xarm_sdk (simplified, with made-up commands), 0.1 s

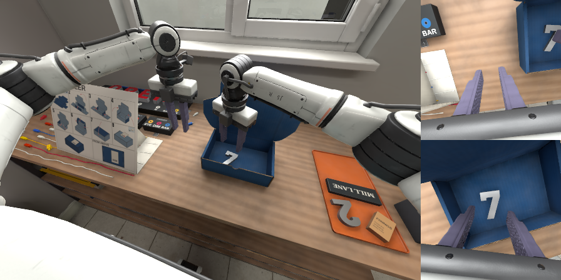R 517 69 888, 9 -4 -100, -45 -89 -1, 61. L 488 250 942, 0 0 -100, 0 -100 0, 30. Base. Camera 147 26 1275, 67 22 -71, 32 -95 0
right.set_servo_cartesian([517.4, 69.0, 888.4, -179.7, -5.3, -26.6])
right.set_gripper_position(403)
left.set_servo_cartesian([488.1, 250.4, 942.1, -179.9, 0.1, 0.0])
left.set_gripper_position(202)
base.move(0.0, 0.0, 0.0)

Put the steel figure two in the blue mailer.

right.set_servo_cartesian([508.8, 38.6, 902.8, -179.8, -4.6, -28.3])
right.set_gripper_position(439)
left.set_servo_cartesian([487.9, 250.3, 942.2, -179.8, 0.1, -0.1])
base.move(0.2, 0.0, 0.0)
